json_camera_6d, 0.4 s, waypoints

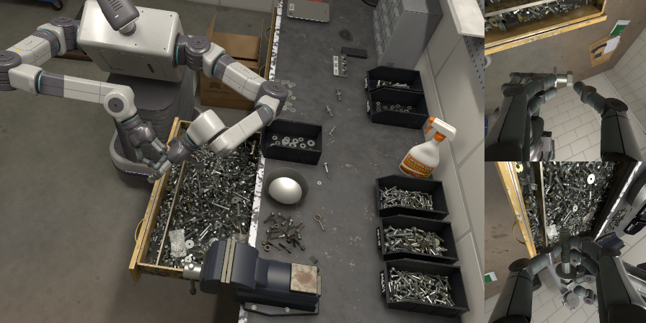R -272 11 1278, 44 82 38, 89 -32 -33, 9, tips 0 -14 145, 12 13 146, -12 13 146. L -259 32 1208, -69 56 46, -18 48 -86, 25, tips 0 22 145, 12 -21 147, -12 -20 147. Camera 1297, 8 -59 -81
{"right": {"position": [-0.272, 0.011, 1.278], "rotation": [0.152, -0.480, 0.864, 0.886, -0.321, -0.334], "gripper": 0.009, "thumb": [0.000, -0.014, 0.145], "index": [0.012, 0.013, 0.146], "middle": [-0.012, 0.013, 0.146]}, "left": {"position": [-0.259, 0.032, 1.208], "rotation": [0.702, 0.672, 0.236, -0.176, 0.484, -0.857], "gripper": 0.025, "thumb": [0.000, 0.022, 0.145], "index": [0.012, -0.021, 0.147], "middle": [-0.012, -0.020, 0.147]}}

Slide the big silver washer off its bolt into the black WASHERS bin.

{"right": {"position": [-0.272, 0.012, 1.280], "rotation": [0.110, -0.379, 0.919, 0.893, -0.368, -0.259], "gripper": 0.000, "thumb": [0.000, 0.014, 0.129], "index": [0.012, -0.008, 0.135], "middle": [-0.012, -0.009, 0.135]}, "left": {"position": [-0.228, 0.000, 1.194], "rotation": [0.694, 0.706, 0.141, -0.170, 0.351, -0.921], "gripper": 0.026, "thumb": [0.000, 0.022, 0.145], "index": [0.012, -0.021, 0.147], "middle": [-0.012, -0.021, 0.147]}}
